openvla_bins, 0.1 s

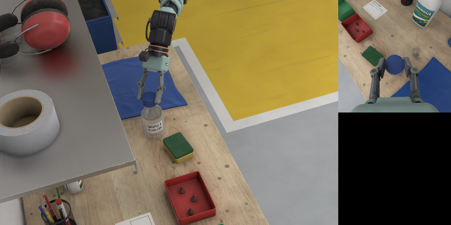R -62 -48 1750, -19 98 7, -92 -20 33, 45. Base. Camera 1321, -9 -72 -69

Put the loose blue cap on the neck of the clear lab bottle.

128 130 129 128 128 128 96 128 128 128
